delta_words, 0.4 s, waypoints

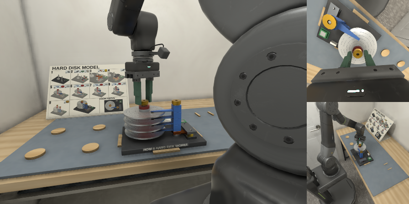R -35 114 494, -3 100 0, -66 -2 -75, 38. Base. Camera 261, -1 24 97, 100 3 0

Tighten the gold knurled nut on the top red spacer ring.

R right 1 down 2 ccw 17 close 1 B500500500
